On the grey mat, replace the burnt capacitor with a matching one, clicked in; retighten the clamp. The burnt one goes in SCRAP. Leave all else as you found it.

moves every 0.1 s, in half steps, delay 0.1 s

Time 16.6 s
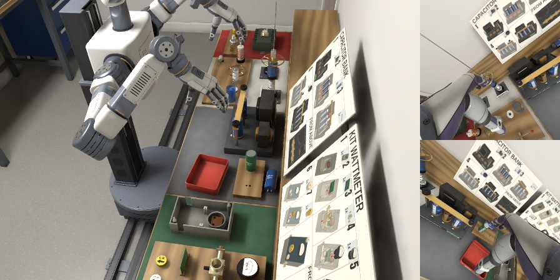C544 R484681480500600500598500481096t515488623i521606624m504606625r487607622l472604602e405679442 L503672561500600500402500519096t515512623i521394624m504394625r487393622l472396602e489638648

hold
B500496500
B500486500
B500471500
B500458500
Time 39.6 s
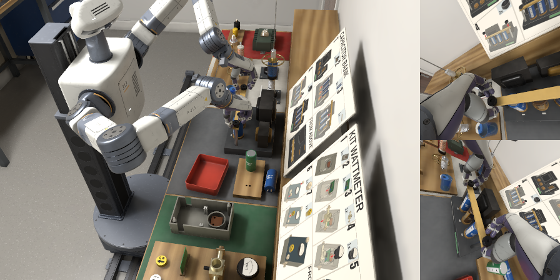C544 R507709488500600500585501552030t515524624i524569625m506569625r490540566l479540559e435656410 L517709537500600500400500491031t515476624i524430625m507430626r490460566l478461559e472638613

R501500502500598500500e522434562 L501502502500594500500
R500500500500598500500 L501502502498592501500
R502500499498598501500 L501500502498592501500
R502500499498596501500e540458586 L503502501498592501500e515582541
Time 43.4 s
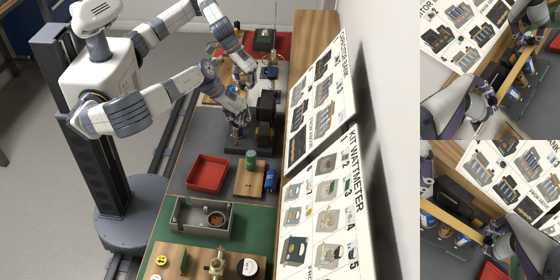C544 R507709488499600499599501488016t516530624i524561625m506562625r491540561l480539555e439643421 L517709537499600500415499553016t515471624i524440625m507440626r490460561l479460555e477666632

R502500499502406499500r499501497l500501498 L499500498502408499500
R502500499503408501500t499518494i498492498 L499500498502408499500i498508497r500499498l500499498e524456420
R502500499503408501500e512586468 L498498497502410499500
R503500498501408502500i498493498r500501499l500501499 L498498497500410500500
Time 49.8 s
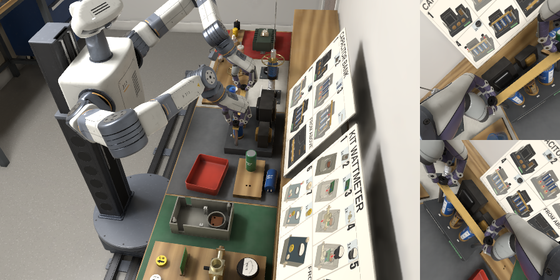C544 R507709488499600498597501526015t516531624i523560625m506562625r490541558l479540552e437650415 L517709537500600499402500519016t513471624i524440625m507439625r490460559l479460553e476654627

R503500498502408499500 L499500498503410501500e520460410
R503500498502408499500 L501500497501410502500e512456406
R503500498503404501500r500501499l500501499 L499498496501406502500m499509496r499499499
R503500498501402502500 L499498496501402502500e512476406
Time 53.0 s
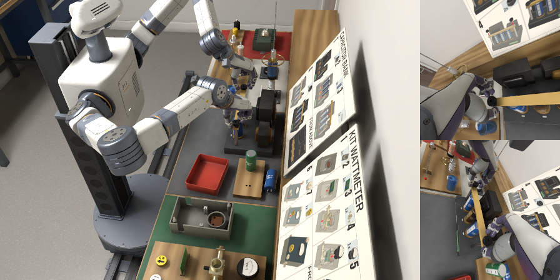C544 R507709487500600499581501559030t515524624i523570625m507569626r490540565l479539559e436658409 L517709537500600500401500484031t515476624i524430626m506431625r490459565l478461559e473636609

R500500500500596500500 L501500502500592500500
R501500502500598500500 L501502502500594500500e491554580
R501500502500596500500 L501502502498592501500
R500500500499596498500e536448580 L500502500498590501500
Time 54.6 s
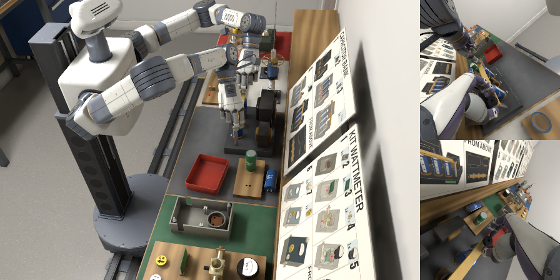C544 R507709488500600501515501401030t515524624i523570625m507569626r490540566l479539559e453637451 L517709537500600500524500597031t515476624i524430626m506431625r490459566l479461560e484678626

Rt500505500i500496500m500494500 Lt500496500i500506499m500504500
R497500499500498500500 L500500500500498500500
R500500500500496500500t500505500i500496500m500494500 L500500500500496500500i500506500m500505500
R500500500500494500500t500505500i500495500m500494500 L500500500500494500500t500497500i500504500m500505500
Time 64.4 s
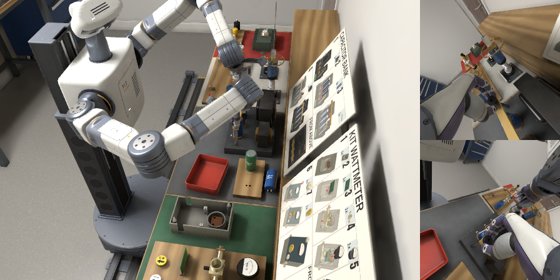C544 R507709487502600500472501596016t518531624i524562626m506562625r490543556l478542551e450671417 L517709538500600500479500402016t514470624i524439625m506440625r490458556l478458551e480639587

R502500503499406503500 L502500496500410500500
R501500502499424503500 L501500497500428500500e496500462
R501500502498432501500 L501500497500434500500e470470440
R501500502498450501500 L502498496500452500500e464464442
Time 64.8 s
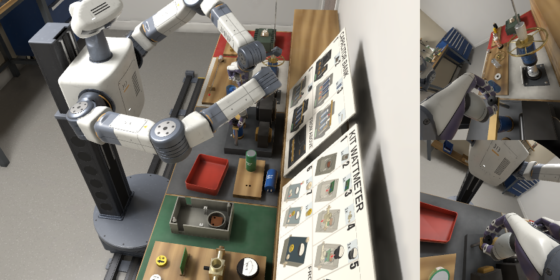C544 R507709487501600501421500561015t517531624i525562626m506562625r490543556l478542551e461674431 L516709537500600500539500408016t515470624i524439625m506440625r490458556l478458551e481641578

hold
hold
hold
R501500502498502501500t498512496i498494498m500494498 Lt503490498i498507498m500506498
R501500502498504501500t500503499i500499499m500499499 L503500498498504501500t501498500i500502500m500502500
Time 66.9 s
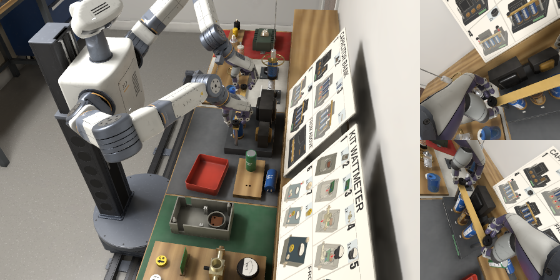C544 R507709487499600500593501538030t515524624i524569626m506570626r490540566l479539559e434649413 L517708537500600500400500507030t515476625i524430625m506431625r490460566l478460559e472640618

R502500499499596498500 L501502502498592501500e493556567
R502500499498594501500 L501502502498590501500
R500500500498594501500 L503500501498588501500e511568538
R500500500498596501500 L503500501498590501500e529596526
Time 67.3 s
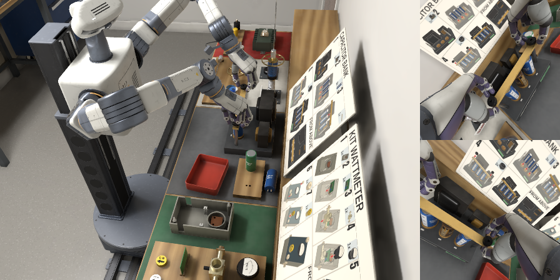C544 R507709487500600500596500473030t515524624i524569626m506570626r490540566l479539559e439638426 L516708537500600501425500566030t515476625i524430625m506431625r490460566l479461560e471650631

R501502502498598501500 L503502501498594501500e542614509
R501502502498604501500 L501504502498600501500e549622487
R501502502499612503500 L501502502501608502500
R498500501499602503500 L500500500501598502500
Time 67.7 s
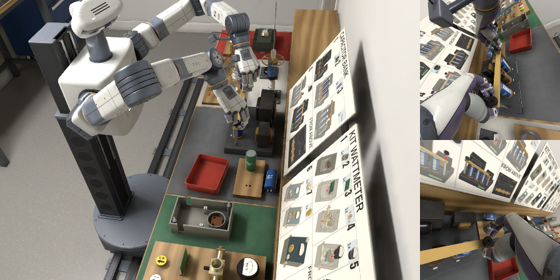C544 R507709487500600500559500419030t515524624i524569626m506570626r490540566l479539559e447633443 L517708537500600500479500598030t515476625i524430625m506431625r490460566l479461560e478671633

R498502501499562503500 L501500497498560501500
L498500497
R496500501
hold
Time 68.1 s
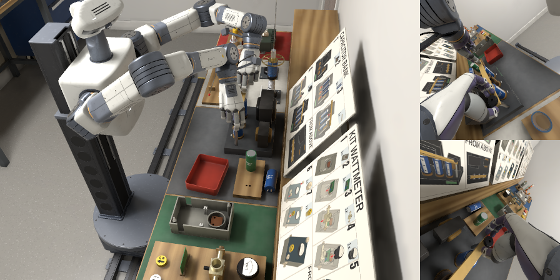C544 R508709487500600500515500401030t515524624i524569626m506570626r490540566l479539559e452635453 L517709537500600500524500597030t515476625i524430625m506431625r490460566l479461560e483678627

hold
hold
Rt500505500i500494500m500494500 Lt500494499i500505500m500504500
R500498500502498499500 L500500500500498500500
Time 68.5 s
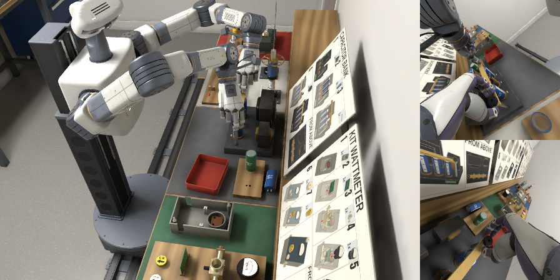C544 R507709487499600500515500401030t515524624i524569626m506570626r490540566l479539559e452635453 L517708537500600500524500597030t515476625i524430625m506431625r490460566l479461560e483677627

R500500500502496499500t500505500i500494500m500494500 L500500500500496500500t500494500i500505500m500504500
R500500500500496500500t499505500i500493500m500494500 L500500500500494500500t500501500i500505500m500504500
R500500500498494501500t499502500i500494500m500494500 L500500500500494500500i500505500m500504500
R500500500500492500500t500499500m500499500 L500500500500492500500i500505500m500504500
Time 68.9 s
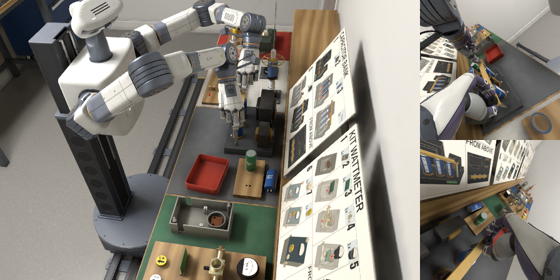C544 R507709487500600501517501401019t515529625i524562626m506563626r490540566l479539559e452635453 L517708537500600500522500598021t515472625i524436625m506435625r490460566l479461560e483677627

R498500501500486500500t501508498i499496498m500497498r500500499 L500500500500488500500i499501500m500504500
R499500503500476500500t501516495i498494497m500494496r500500497l500500498 L500500500500478500500m500504500
R501500502500446500500t501521493i498491496m500491496 L501502502502448499500m500505500
R500500500500414500500t501519494r500500497l501500497e466496434 L499500503502416499500t501495499i500504499m500501499e468468538
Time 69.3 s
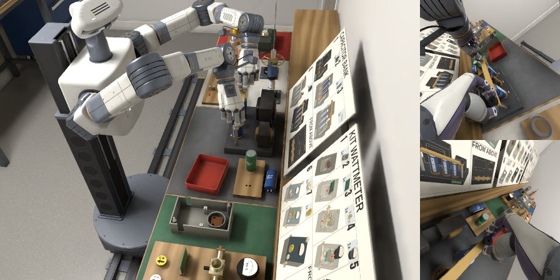C544 R507709487499600500527500404017t516530624i524561626m506562625r490540565l479539559e451634451 L517708537500600500513500599020t515474624i524438626m506440625r490460566l479461560e482677629

R499500498500398500500t501518494r500500497 L498500501500400500500t501488497i499507498m500504497r500500498l500499498
R500500500500396500500l501501498e458512410 L498498501500398500500t502482495i499510497m500508496r500500497l501500497e471450521
R500500500500398500500r500500497l500500498 L500500500500400500500t502483495i498510497m499510495
R500500500502396499500 L500498500499400498500m499510496r500500497l501500498
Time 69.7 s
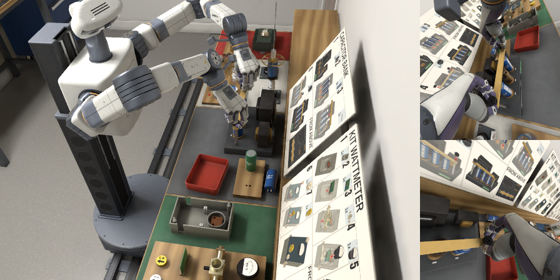C544 R507709488499600500579500439015t516530624i524560625m506562625r491540562l479539556e444635436 L517709537499600501453499588017t514471624i524440625m507439625r490460564l479461558e477670635

R500500500502396499500r500500497l500500498e458548408 L500498500499398498500i498510497r500500497l500500498
R500500500500398500500 L500498500500400500500l500500498
R500500500500404500500 L500498500502406499500r500500497l500500498e521450434
R502500499501408502500r499501498l500501498 L499500498502408499500
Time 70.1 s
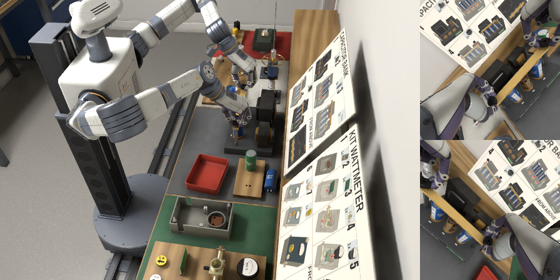C544 R507709488500600499600500506015t516530624i524560625m506562625r491540559l479540553e436644419 L517709537499600499407499538016t514471624i524440626m506439625r490460561l479461555e477661629

R502500499503408501500 L499498498502408499500r500499497l500499498e523454418
R502500499502408499500 L499498498503410501500e518452414
R502500499502408499500 L499498498503412501500
R502500499500406500500r500502499l500501499 L499500498503410501500t504483496r499499498l500499498e514470412
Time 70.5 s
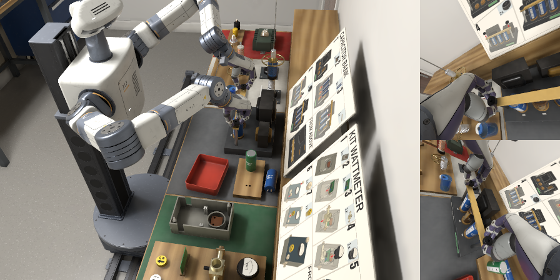C544 R507709488500600499577501564016t516530624i524560625m506561625r490541557l479541552e435656410 L517709537500600499403500477016t514471624i524441626m506440625r490459558l479460553e481652615

R502500499501404502500 L499500498501408502500e500456409
R502500499499394503500 L499500498501398502500e482434397
R502500499499382503500 L499500498501386502500t504484495r500498499l500499499e477438388
R503500501501374502500 L501500497503378501500e483462394
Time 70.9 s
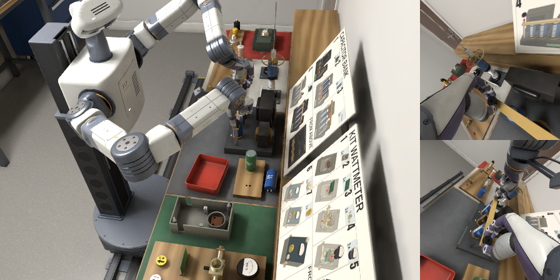C544 R507708487501600499520501598015t517530624i525561625m506561625r490542556l478542551e443667411 L517709538500600499437499423015t515470624i524440626m506440625r490458556l478459551e482643597

R503500501501374502500 L501498497500378500500
R501500502499388503500 L499498496500392500500e509514444
R501500502498412501500t498517494r500501500 L501500497501416502500
R501500502498428501500 L499500496501430502500e491494458
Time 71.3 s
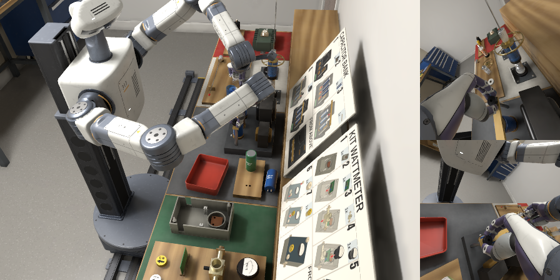C544 R507708487501600501441500581015t517531624i525561626m506561625r490542556l478542551e458673426 L517708538501600500512499401016t515470624i524440626m506439626r490457556l478458550e481640581

R501500502498434501500 L499500496499438503500e467466438
R501500502497454502500 L501498497498458501500e464464445
hold
L502500496500496500500t502484495i498511496
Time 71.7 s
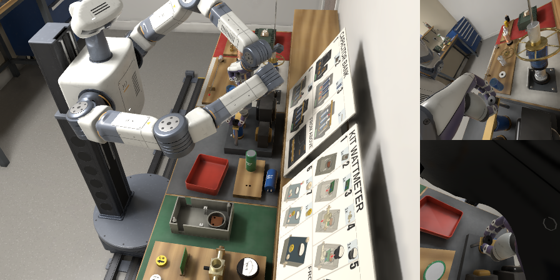C544 R507709487501600501413500549015t517531624i525561626m506562625r490543556l478542551e464673436 L516708537500600501551500414015t516470624i524440626m506440625r490457556l478458550e477636571

hold
hold
R501500502498502501500t499509497i499494498m500495498 L502500499498502501500t501491498i498507498m500505498
R501500502498504501500t500501500i500499500m500499500 L502500499498504501500t500499500i500501500m500501500
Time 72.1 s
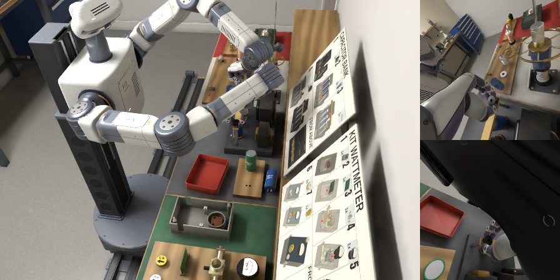C544 R507709487501600501412500547015t516531624i525561626m506562625r490543556l478542551e464673437 L517708537500600501553501415015t516470624i524440626m506439626r490457556l478458550e476636570

R501500502498508501500t500498500i500502500m500502500 L501500497498510501500t500502500i500498500m500498500e505502511
R501500502500520500500t500496500i500504500m500504500 L501500497500520500500t500504500i500496500m500496500
R501500502499558498500t499494500i500508500m500507500r500499502l500499501 L502500499500558500500t500507500i500491499m500492499r500501502l500501501
R499500498497598499500t499494500i499508500m500506500r500497503l500499503e451494422 L502500499500596500500t500505500i499491499m500492499r500502504l500501503
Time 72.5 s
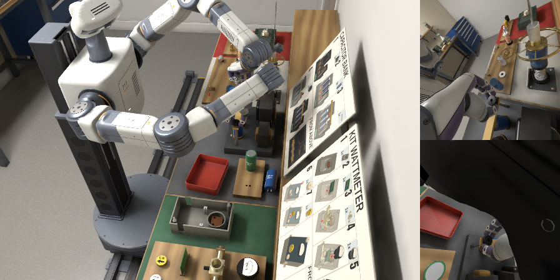C544 R507708488500600501415500553020t517528624i525564626m506564626r490543556l478542551e464673435 L517708537500600500547500412020t516472624i525437626m506437626r490457556l478458550e477636571

R498498497500622500500t499498500i499505499r500496505l501498506 L497498499500618500500t500501500i499495499m500495499r500503505l501502506e492480560
R496498498503628501500i499501499r500499506 L497498499500622500500i499500500m500499500r500501506l501501504e507498587
R498498501503628501500i499499500r500500505l500499502 L500500500500622500500
R499500503500624500500r500500502l500500502 L503500501500618500500r500500504l500500502
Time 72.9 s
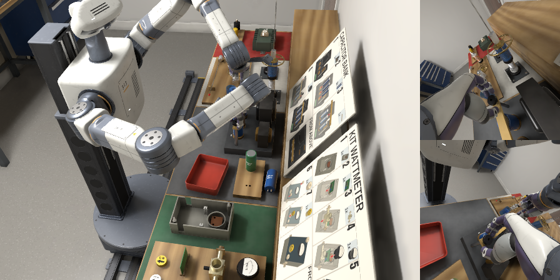C544 R507709487501600499475501597031t516524624i524570625m506570626r490540561l479539556e452671419 L517708537500600500476500403031t516476624i523430625m506430625r490460561l478460555e475633582

R498498501502614499500r500500502e434454457 L500498500499608498500r500500502
R497498502502604499500r500500502l501499502e440430477 L498498501499600498500r500500502
R498500501502596499500l500500502 L498500501500592500500r500500502l500500502
R501500502502592499500l500500502 L501500502500588500500
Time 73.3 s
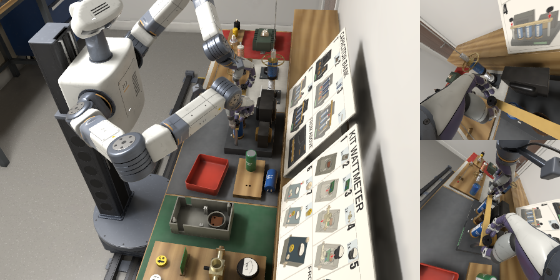C544 R507708487500600499551501586030t516524624i523570625m506570626r490540565l479539558e438663409 L517708537500600500415500447030t516475624i523431625m506430625r490459565l478460557e474633600

R501500502502590499500r500500501e479426523 L501502502498586501500e492532589
R498500501500592500500 L500502500498586501500
R498500501500594500500 L499500503500590500500l501501501
R500500500500598500500 L501502502500592500500e490554579
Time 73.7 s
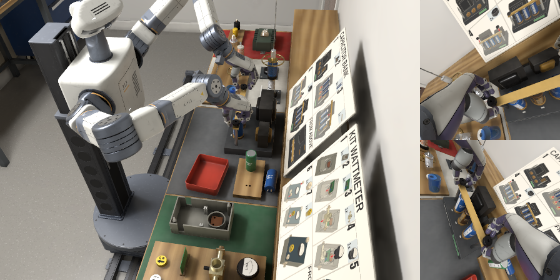C544 R507708487500600500592500539030t516524624i523570625m506570626r490540566l478539560e434648413 L517708537500600500400500506030t516475624i523431625m506430625r490459566l478460559e472639617

R503500501498598501500 L503502501498592501500
R503500501498596501500 L503502501498590501500
R502500499497594499500 L503500501498588501500
R500500500498594501500 L501500502498590501500e524590530
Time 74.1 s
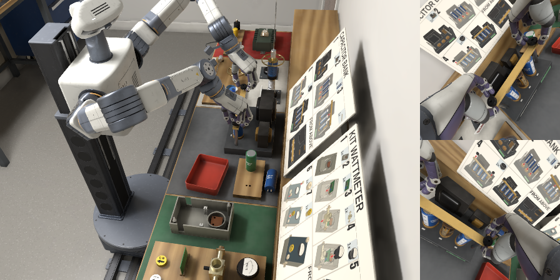C544 R507708488499600501597501474030t516524624i523570625m506570626r490540566l478539560e438638426 L517708537500600500423500564030t516475624i523431625m506430625r490459566l479461560e471650631

R500500500498598501500 L500500500498594501500e539612512
R500500500498602501500 L501502502500598500500e550622489
R501502502498612501500e556516578 L503504501501608502500
R498502501499604503500 L500502500499602503500e544556450
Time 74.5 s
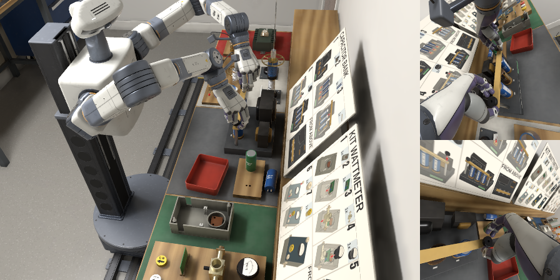C544 R507708487501600500560500420030t516524624i523570625m506570626r490540566l478539560e446633443 L517708537500600500477500597030t516475624i523431625m506430625r490459566l479461560e478670633

R497504499499566503500 L501500497498564501500
R497500499
hold
L497498499500500500500
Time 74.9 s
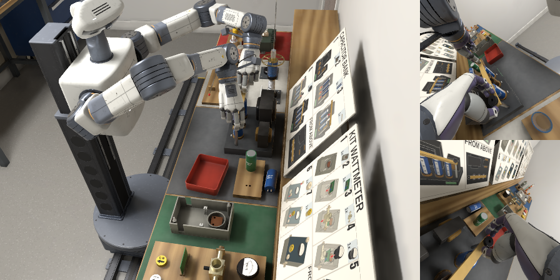C544 R508709487500600500515500401030t516524624i523570625m506570626r490540566l478539560e453636452 L517708537500600500524500597030t516475624i523431625m506430625r490459566l479461560e483678627

Rt499501501i500497500m500497500 Lt499499500i500502500m500502500
Rt499504501i500495500m500494500 Lt499496500i500505500m500505500
R500500500501498502500t500504500i500495500
Rt500506500i500495500m500494500 L498500501500496500500t500496500i500505500m500505500
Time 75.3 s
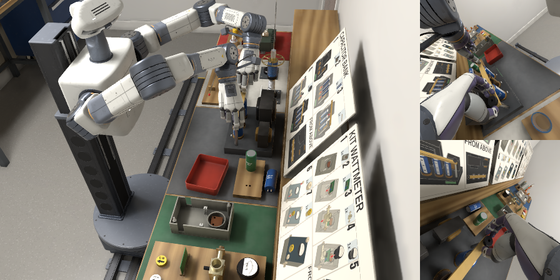C544 R507709487500600500515500401027t515525625i523567626m506567626r490540566l478539560e453636452 L517708537500600500524500597027t515474624i523433625m506432625r490459566l479461560e483678626

R500500500500496500500t500506500i500495500m500494500 Lt500501500i500505500m500505500
R500500500500494500500t500500499i500495500m500499500 L500500500500494500500i500505500m500505500
R500500500500492500500t500503499i500499500m500497499 L500500500502494499500i500506500m500505500
R500500500500488500500t501511497i500496498m500494497r500500499l501500499 L500500500502488499500i500500499m500505500
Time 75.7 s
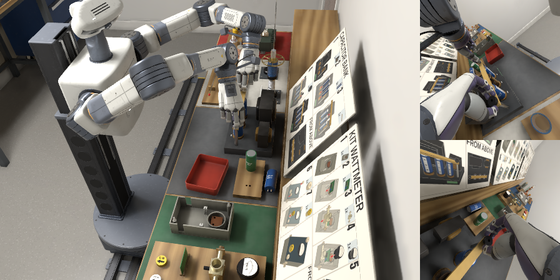C544 R507708487499600500518500402019t515529625i524562626m507563627r490540566l478539560e453636451 L517708537500600500522500598021t514474624i524438626m506438625r490459566l479461560e483677627

R500500500500482500500t501517496i499494498m499492497r500500497l501500497 L501500502500482500500t501497499i500502499m500501499
R500500500502456499500i499494498 L501502502500456500500t502489498i499505498m500503498r500500498l500500498
R500500500500422500500r500500497 L501500502500424500500t502483496i499509498m500507496r500500497e470474539
R500500500500400500500r500500497l501500497 L500500500500404500500t502482495i498511497m500509496l501500497
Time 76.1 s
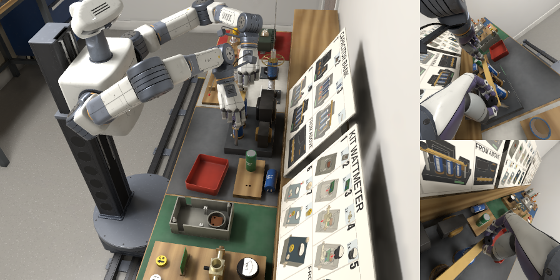C544 R507708488499600500533500406016t516530625i524561625m506562626r490540564l479539557e451636448 L517708537500600500506500600018t515473624i524439625m506440625r490459566l479461559e482677629

R500500500500396500500t500516495i499494498m500492497 L500500500500400500500i498512496m500510496r500500497l501499497e470452527
R500500500502398499500t500518494i499493497m500491496r500500497 L500500500500402500500r500500497
R500500500502398499500t500519493i499492497r500500497l500500498e454532408 L500500500500400500500t504483495r500500497l500500498
R502500499502396499500m500491496l500500498 L499500498500398500500r500500497l500500498
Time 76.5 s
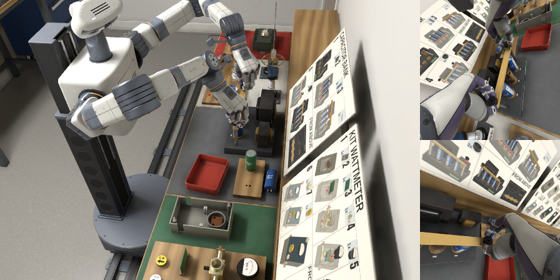C544 R507708488499600500586501449016t516530625i524561625m506562626r491540561l480539555e444639431 L517708537499600500443499582016t513471624i524441625m507440625r490460562l479460556e476668635

R500500500500398500500t500519494r500501498 L497500499501400497500
R502500499500400500500r499501498l500501498e468556430 L499500498502402499500r500499497l500499498e521450438
R502500499500402500500 L499500498502404499500
R500500500502404499500 L499500498502406499500e523452418
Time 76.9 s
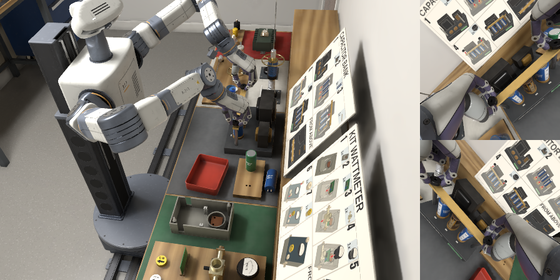C544 R507708488499600499598501517016t516530624i524561625m506561625r491540558l479539552e436648415 L517708537499600499404500527015t513471624i524441625m507440625r490459559l479460553e478659627

R503500501502406499500t499520494r500501499l500501499e510588465 L498500497503408501500t505483495r499499498l500499498e518452411
R502500499503404501500 L498500497501408502500
R502500499501402502500 L498500497501406502500e516468408
R503500501501400502500r500502499l500501500 L498500497501404502500r500499499e503452402
